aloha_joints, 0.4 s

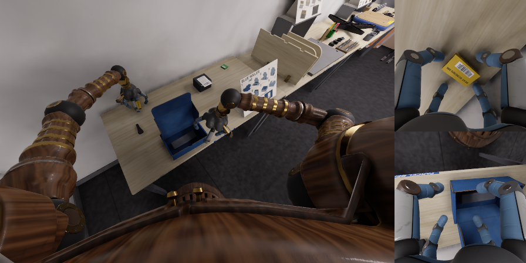R joints 63 67 -104 135 65 -81 5, 475 -127 139, 6 27 -96, 35 90 27, 104, tips 0 -62 179, 61 0 178, 0 62 178, -62 0 179. L joints 32 71 -92 47 77 -75 -61, 857 351 18, 0 0 -100, -20 98 0, 102, tips 0 61 179, 60 0 179, 0 -61 179, -60 0 179. Torso joints 365. Base. Camera 102 -11 812, 49 -7 -87, -15 -99 0
[0.556, 1.241, -1.611, 0.819, 1.350, -1.316, -1.072, 0.52, 0.000, 0.061, 0.179, 0.060, 0.000, 0.179, 0.000, -0.061, 0.179, -0.060, 0.000, 0.179, 1.098, 1.170, -1.809, 2.365, 1.138, -1.421, 0.081, 0.53, 0.000, -0.062, 0.179, 0.061, 0.000, 0.178, 0.000, 0.062, 0.178, -0.062, 0.000, 0.179, 0.365, 0.000, 0.000, 0.000]

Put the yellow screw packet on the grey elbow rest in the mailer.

[0.552, 1.240, -1.609, 0.810, 1.352, -1.316, -1.075, 0.52, 0.000, 0.060, 0.179, 0.061, 0.000, 0.179, 0.000, -0.060, 0.179, -0.063, 0.001, 0.179, 1.269, 1.176, -1.726, 2.096, 1.552, -1.392, -0.384, 0.53, 0.000, -0.062, 0.179, 0.061, 0.000, 0.178, 0.000, 0.061, 0.178, -0.062, 0.000, 0.179, 0.364, 0.000, 0.000, -0.001]
